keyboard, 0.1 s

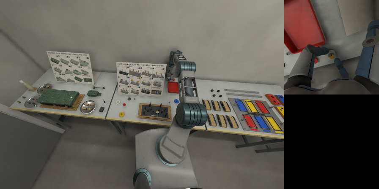R 271 722 728, 0 100 0, -34 0 94, 31, tips 0 -25 157, 124 0 138, 0 25 157, -124 0 138. Base. Camera 756, 0 82 58, 100 0 0

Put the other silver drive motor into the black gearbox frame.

> f2 x7 thumb 0 2 0 middle 0 -2 0
